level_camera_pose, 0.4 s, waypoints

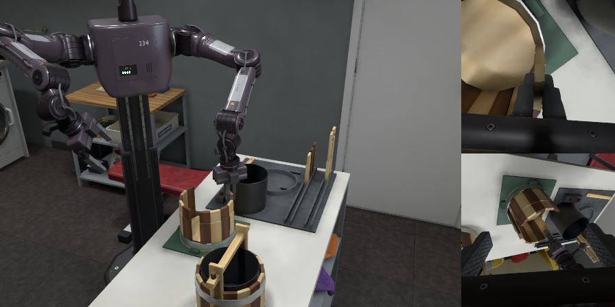R -382 562 1128, 43 82 37, -2 -40 92, 110. L -11 811 1270, 0 100 0, 92 0 38, 9. Base. Camera 1778, -1 45 89, 100 1 0
R405641532543582537498460592110 L497703567500600500592500538009 B500500500

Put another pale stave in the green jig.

R405641532543583536498460592110 L497703568500600500592500538027
